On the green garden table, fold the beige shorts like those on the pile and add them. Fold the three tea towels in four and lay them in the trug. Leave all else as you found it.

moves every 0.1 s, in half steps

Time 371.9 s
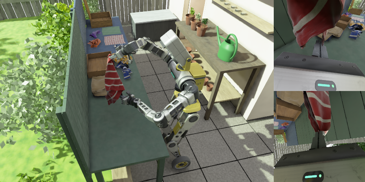C541 R447687554427557537455500411002e509684596 L453784555431525568572515568002e528751459

hold
hold
hold
hold
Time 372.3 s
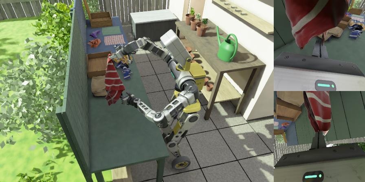C541 R447687554427557537455500411002e509684596 L453784555431525568572515568002e528751459

hold
hold
R500502500493502504500 L504500495
R501502502485502506500e501494520 L507498492
R501502502476504510500 L511498487
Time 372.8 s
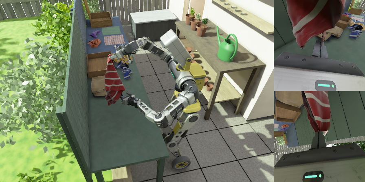C541 R447687554426558534454494411002e509684598 L454784554431525568572515568002e529751458

R501502502471504513500e501490538 L515498486
R500506500467504515500e501490542 L515500486
R499506503464506514500 L515498486
R499506503464506514500 L515496486
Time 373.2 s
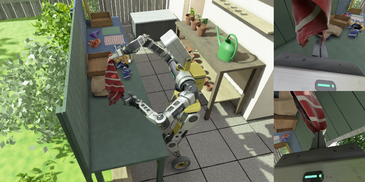C541 R447688554421556524453469417002e509683606 L457784551431525568572515568002e532751455

R497504504466506513500 L514496484
R499504503467504515500 L514496484
R499504503467504515500 L514496484
R497504504467504515500 L513496486
